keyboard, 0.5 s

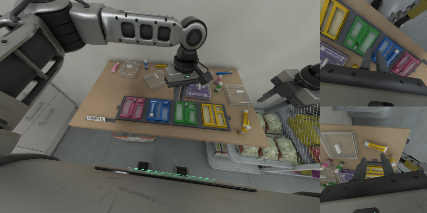R 395 329 226, -9 99 5, 16 7 -99, 36. L 72 323 255, -1 99 -16, -97 -5 -25, 14. Base. Head 7 56. Camera 431, 0 83 55, 100 0 0

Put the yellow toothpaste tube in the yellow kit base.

R> a3 f46 w3 q46 l5 L> a127 r25 w14 i5 q44 j3
